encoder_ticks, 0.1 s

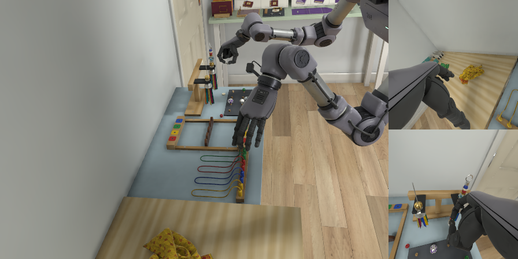R joints 3 35 106 17 -72 66, 519 -457 203, 24 29 -92, 67 -74 -6, 6, tips 15 31 109, 22 58 110, 5 45 63, -12 43 56, -28 40 51. L joints 30 7 115 159 111 -147, 560 266 330, 9 0 -100, -67 -74 -7, 96, tips 15 12 123, 26 -105 124, 5 -106 125, -16 -106 122, -40 -102 103. Torso joints 599. Base. Camera 711 1066 934, 0 -82 -58, -99 8 -11
2082,2444,3259,2246,1231,2797,6,15,31,109,22,58,110,5,45,63,-12,43,56,-28,40,51,2387,2133,3358,3863,3315,380,96,15,12,123,26,-105,124,5,-106,125,-16,-106,122,-40,-102,103,599,0,0,2048

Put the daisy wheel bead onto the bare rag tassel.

2229,2320,3214,2111,1088,2738,0,16,40,105,21,50,105,5,45,63,-12,43,56,-28,40,51,2388,2134,3358,3865,3315,381,96,15,12,123,26,-105,124,5,-106,125,-16,-106,122,-40,-102,103,599,0,0,2048
